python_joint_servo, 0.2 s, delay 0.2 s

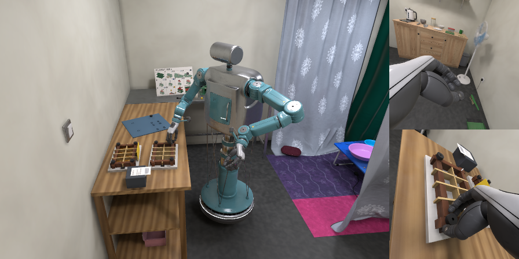R joints 11 36 -34 122 14 -72 34, 404 -184 64, 0 -1 -100, 98 21 -1, 31, tips 15 24 124, 24 70 126, 7 70 125. L joints 80 81 -106 122 0 -62 172, 505 423 222, 78 -26 -57, -31 -95 0, 13, tips 15 -33 124, 21 -61 125, 4 -61 125. Torso joints 369. Base. Camera 1347 1162 1020, -57 -67 -47, -76 65 -1
right.servo_j([0.195, 0.633, -0.596, 2.130, 0.241, -1.263, 0.594])
right.gripper.move(0.031)
right.move_thumb(0.015, 0.024, 0.124)
right.move_index(0.024, 0.070, 0.126)
right.move_middle(0.007, 0.070, 0.125)
left.servo_j([1.395, 1.421, -1.845, 2.133, 0.002, -1.084, 2.996])
left.gripper.move(0.013)
left.move_thumb(0.015, -0.033, 0.124)
left.move_index(0.021, -0.061, 0.125)
left.move_middle(0.004, -0.061, 0.125)
torso.move(0.369)
base.move(0.000, 0.000, 0.000)

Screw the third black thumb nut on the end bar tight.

right.servo_j([0.489, 0.869, -0.794, 1.896, 1.133, -0.949, -0.413])
right.move_middle(0.007, 0.070, 0.126)
left.move_middle(0.004, -0.060, 0.125)
